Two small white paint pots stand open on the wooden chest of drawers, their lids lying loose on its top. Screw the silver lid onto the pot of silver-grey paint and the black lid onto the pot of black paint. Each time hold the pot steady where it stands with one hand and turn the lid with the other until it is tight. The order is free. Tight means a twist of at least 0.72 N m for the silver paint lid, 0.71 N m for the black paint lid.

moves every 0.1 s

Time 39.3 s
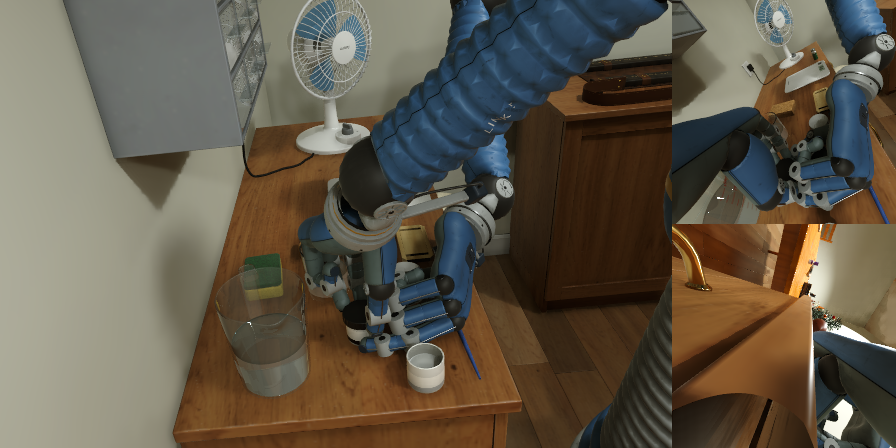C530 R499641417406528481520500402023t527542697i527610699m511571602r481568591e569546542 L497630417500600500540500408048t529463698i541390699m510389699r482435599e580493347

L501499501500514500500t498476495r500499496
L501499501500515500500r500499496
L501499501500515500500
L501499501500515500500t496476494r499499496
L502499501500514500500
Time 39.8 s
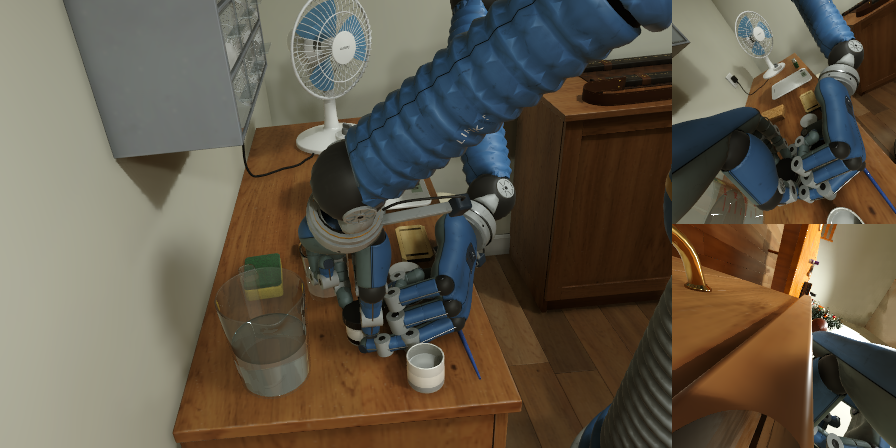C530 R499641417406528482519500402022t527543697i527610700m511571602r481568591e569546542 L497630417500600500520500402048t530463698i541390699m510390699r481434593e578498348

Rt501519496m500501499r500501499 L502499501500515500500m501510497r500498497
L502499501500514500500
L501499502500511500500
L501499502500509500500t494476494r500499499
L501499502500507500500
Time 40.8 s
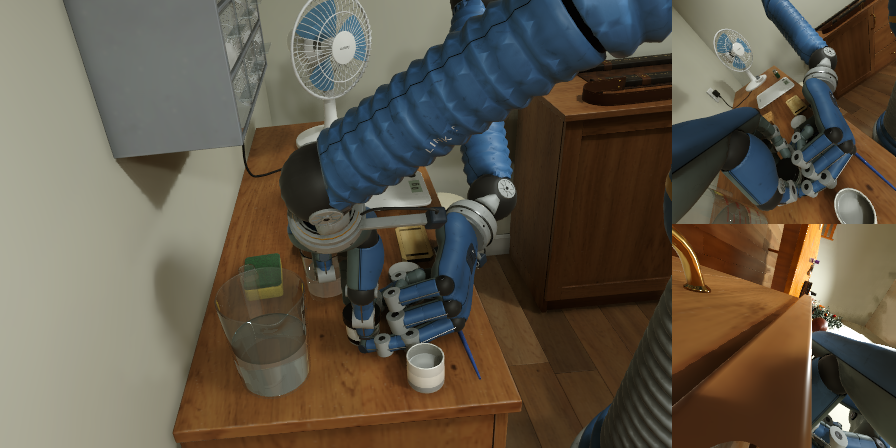C530 R500641417406528482518500402023t527543697i527611700m511572601r481569590e569546542 L497630416500600500499500400048t530463698i541389699m510390699r482431590e576504351

L502499501500507500500
L502499502500507500500t491476494i500511498
L502499502500507500500
L502499502500507500500
L502499502500507500500t490476494
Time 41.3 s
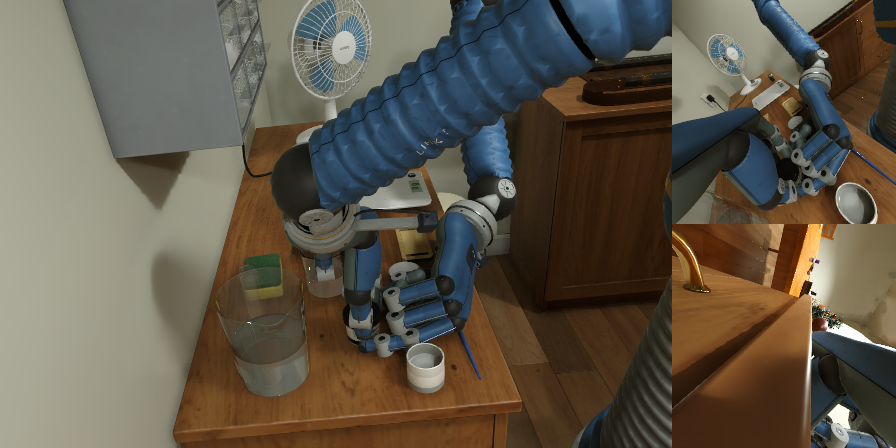C530 R500641417405528483518500402023t527543697i527611700m511572601r481569590e569546542 L497630417500600500493500400047t530463698i542389699m510390699r482431590e575506353

L502499502500507500500
L501499501500507500500
L502499501500507500500
L502499502500507500500t489476494
R501498501500500500500 L502498501500499500500
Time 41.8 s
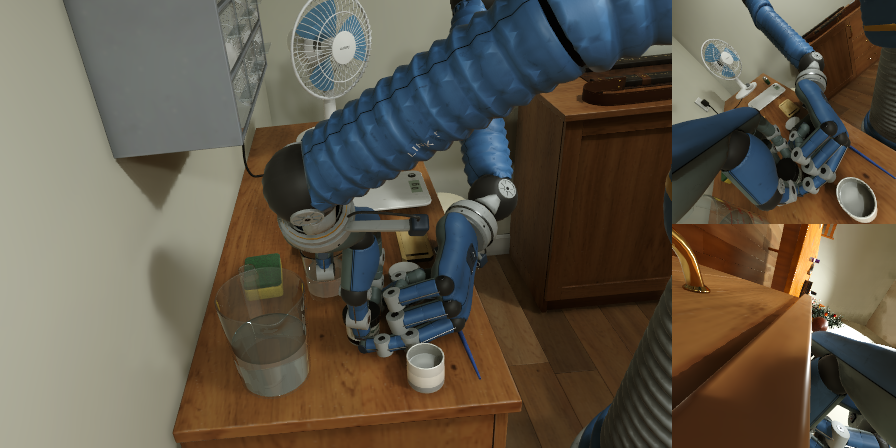C530 R499641418405528483518500402023t527543697i527611700m511572601r481569590e569546542 L497630417500600500487500401048t529463698i542389700m510389699r482431590e574508354

hold
hold
hold
hold
L501498501500506501500
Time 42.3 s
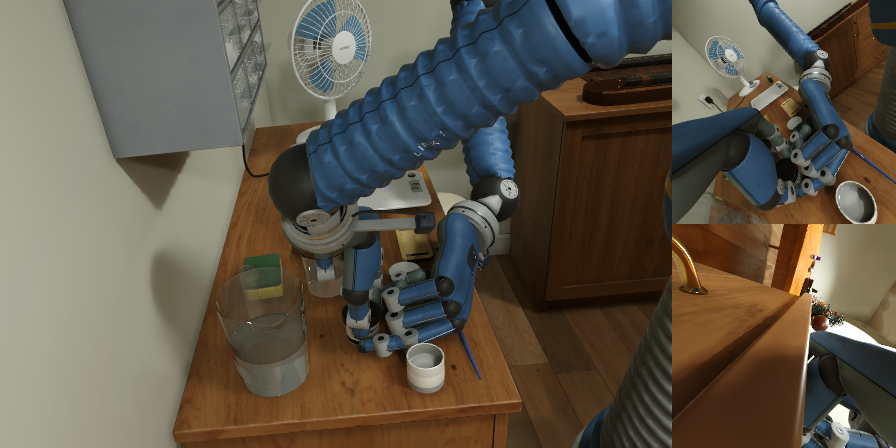C530 R499641418405528485516500401023t527543697i527611700m511572601r481569590e569546541 L497630417501600500491501400047t527462698i542390700m510389700r482431590e575507353

L502498501499509501500
L502498501499511501500
L502498501499511500500
Rt499517497i504476494 L502498501500509500500
hold
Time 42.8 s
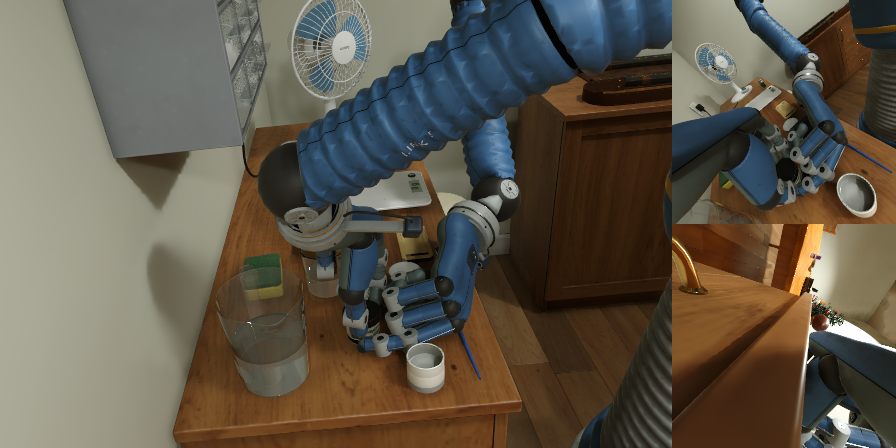C530 R499641418405528485516500401023t527543697i527612700m511572601r481569590e569546541 L498630417500600500482500402047t527462698i542390700m510389700r482431590e574509355

hold
hold
hold
R504499501500496500500t500509498i502488497 L499499501
R504500501500494500500t500499500i499500500 L499500502499500501500
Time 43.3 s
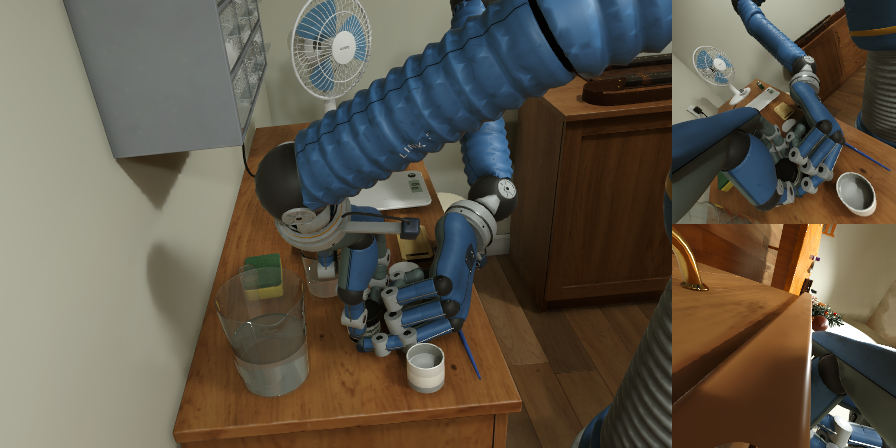C530 R499641418405528483517500402023t526542698i527611700m511572601r481569590e569546541 L498630417500600501479501402047t524462698i543390699m511388700r482431590e574510356

Rt500498500i500501500 L500500502499493501500
Rt500498500i500503500 L500500502499486501500t497478495m500513496
Rt501498500i500504500 L501499501499479500500t503478495i498508498m500514496
R502499499t501495500i499507500m500499504r500498504 L501499500500477500500
Rt501495500i499506500m500499509r500498508 L501499500500483500500t506478495
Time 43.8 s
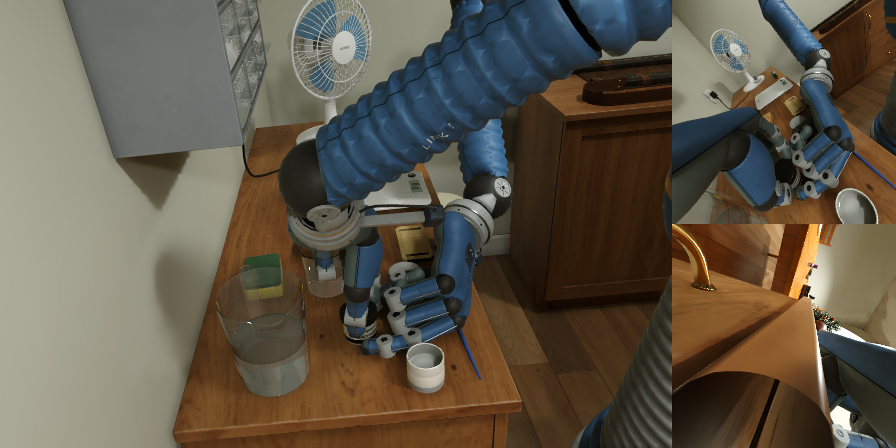C530 R500641417406528479522500402033t525535698i527616700m511572603r481568592e569546544 L497630417500600499501499400047t518462697i542392699m512387700r482431590e575504352

R501499500t501495500i499505500m500499509r500498508
Rt502496500i500503500m499500510r500499509 Lt506477495
Rm499500509r500498508
Rm500498506r500498507
Rt502500500i500498500m500499505 L502499501500500500500t505477495
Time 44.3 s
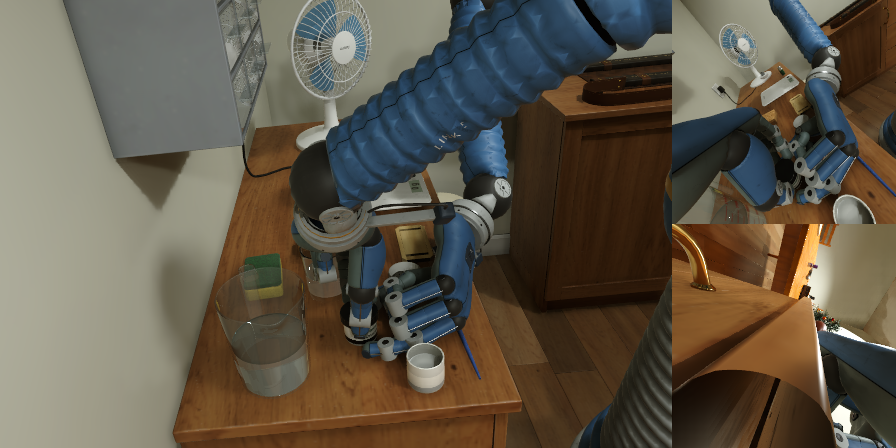C530 R500641417406528479522500402038t526531698i526620700m511570617r481565605e569546543 L497630417500600500506500400047t520462697i542391699m511387700r482431590e576502350

R500499501t501504500i500496500m500500502 L501499501t502488498i499504499m500507498
R498499501t501508499i501492499m500501497r500500496 L500498501t499500500i500501500m500500501
R497499501t501511499i501490499m500499495r500500495 L499497501t499501500i500499500m500498500
Rt502506499i501492499m500499495r500500495 L498496501t499502500i500497500m500497500
Rt501504500i500497500m500500495r500500495 L498496501500490500500t500503500i500496500m500496500
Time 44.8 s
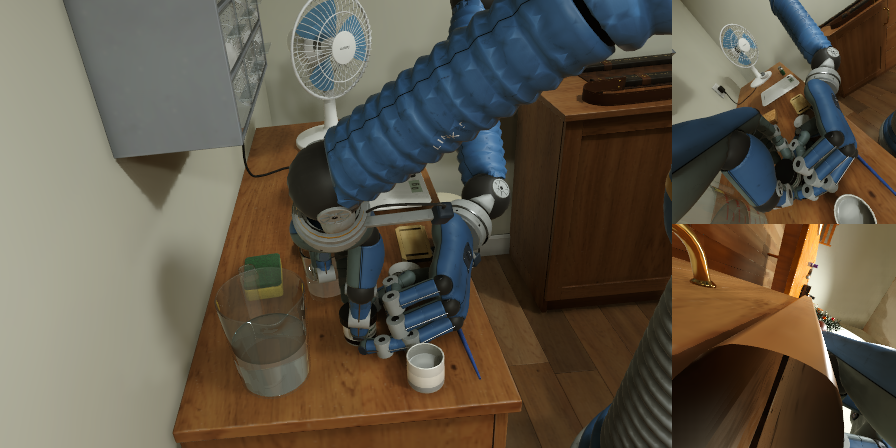C530 R499641417406528479522500402026t526539697i527612699m511569613r481565601e569546543 L497630417500600500506500400053t520466698i543389699m511385700r482431590e576503350

Rt501500501i500501501m500500495r500501495 L499496502500473500500t502504500i500494500m500496500r500502504
Rt501499501i500503501m500501497r500501498 L501497502500460501500t504503500i499495500m500498500r500503509
Rm500501503r500500503 L502498501500465501500t506501500r500504511
Rm500501506r500499505 L502500500r500502510
Rt501495500i500502500m500500506r500499505 Lt503499500i500499500r500501507
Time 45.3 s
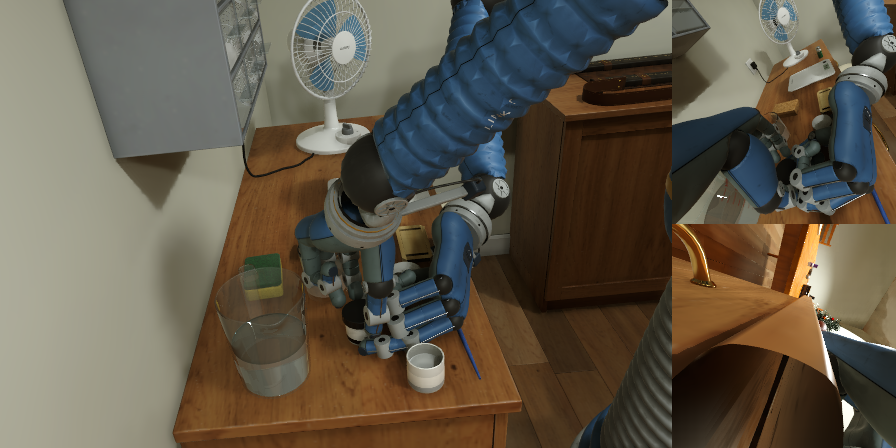C530 R499641417406528479522500402028t526538698i527615700m511570614r481565601e569546543 L497630417500600500544500410060t526469698i542383699m512382700r482436602e580493348

R500499501 Lt501499500r500500505
Rm500500503r500500503
Lt500499500
hold
R501499501
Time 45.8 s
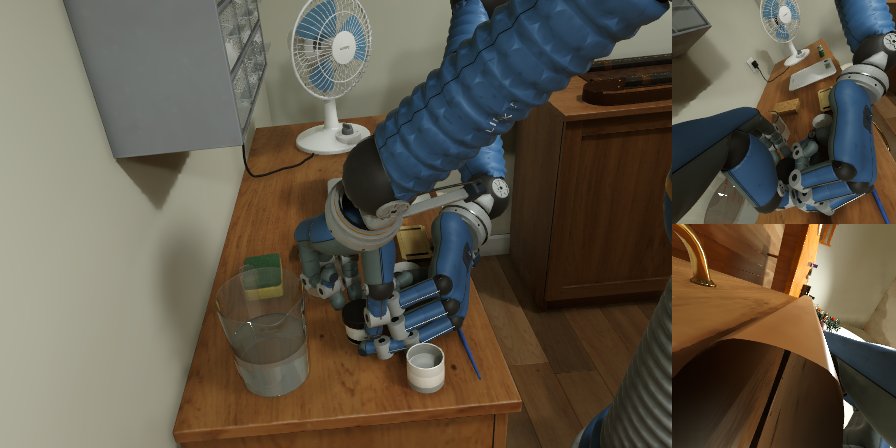C530 R499641417406528479522500402033t525534698i527615700m511570617r481565605e569546543 L496631417500600500544500410060t526468698i542383699m512382700r482435606e580493347

Lt500492500i500507500m500510499
Lt500488500i500511500m500513499
Lt500489500i500511500m500513499
Lt500498500i500499500m499500500
Lt501493498i499499499m499500498r500500497
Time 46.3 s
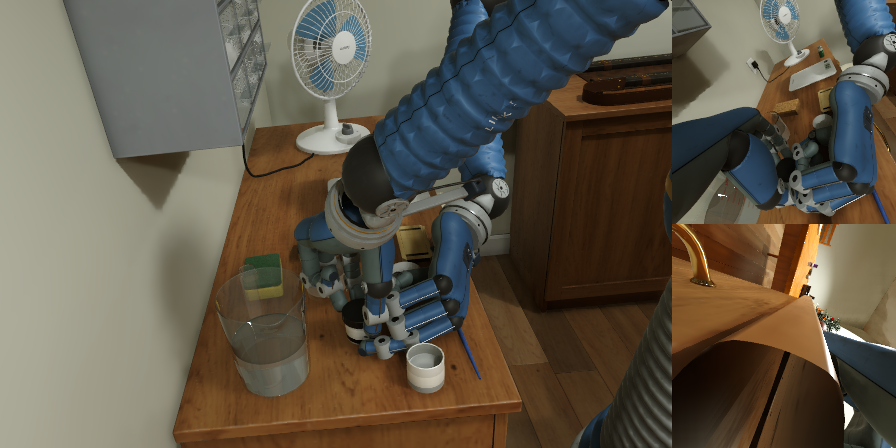C530 R499641417406528479522500402033t525534698i527616700m511570617r481565605e569546543 L496630417500600500544500410052t526465699i542388700m511389700r482435606e580493348

Lt501488497i499501499m499502498r500500495
Li499504499m500504498
Lt501490498i499506499m500506498r500500495
Lr500500495
hold
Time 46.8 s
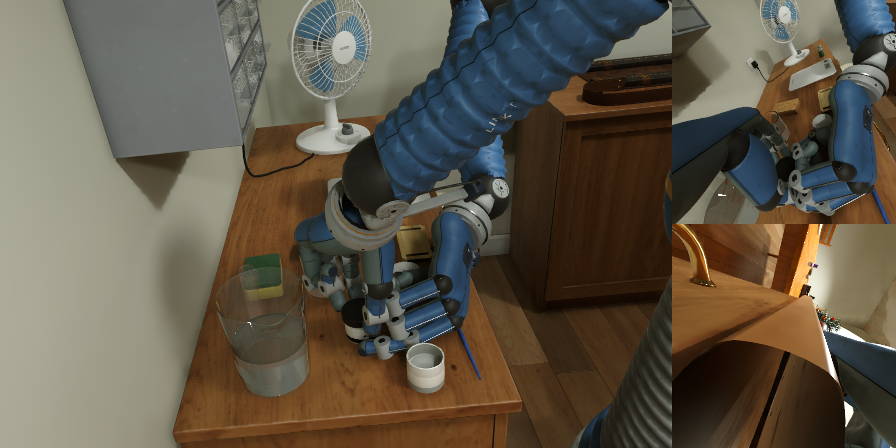C530 R499641417406528479522500402033t525534698i527616700m511570617r481565605e569546543 L496631417500600500544500410050t527463698i542387700m511388699r482435598e580493347

Lm500506499r500499496
Lr500499496
hold
Lr500499496
Lt500492499i500504499m500504499r500499498
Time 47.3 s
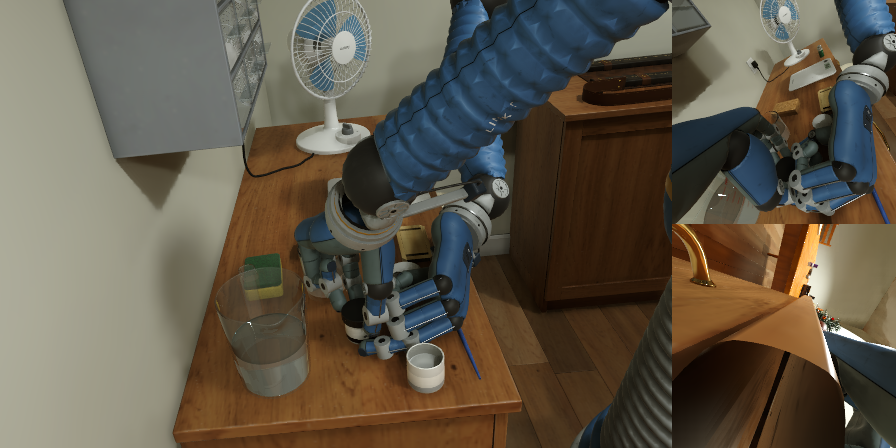C530 R499641417406528479522500402033t525534698i527616700m511570617r481565605e569546543 L496631417500600500544500410050t527463698i542387700m511388700r482434592e580493347

R502499502 L502498501t500497500i500501500m500501500r500500501
R502499503 L502498502t500501500i500499500m500499500
Lt500502500i500497500m500498500
L502499503t500503500i500496500m500497500
Lm500497500
